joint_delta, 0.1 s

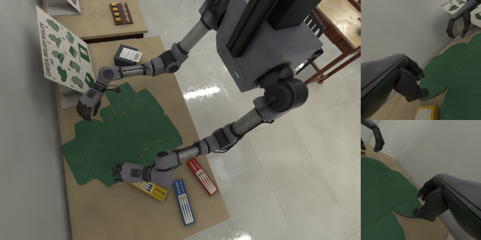R joints 29 0 69 51 -51 -57, 679 -124 835, 37 33 -87, 65 57 50, 29, tips 15 25 125, 22 69 126, 5 69 125, -13 69 122, -33 71 109. L joints 11 2 92 40 -46 -40, 612 185 835, 44 -24 -87, -76 42 -50, 30, tips 15 -24 125, 22 -69 126, 5 -69 125, -13 -70 122, -33 -70 109. Torso joints 454. Base. Camera 546 340 1718, -29 -30 -91, -91 39 17

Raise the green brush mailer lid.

R500500497502502497501t500500500i500500500m500500500r500501500l500500500 L500500498502502498501t500500500i500500500m500500500r500500500l500499500
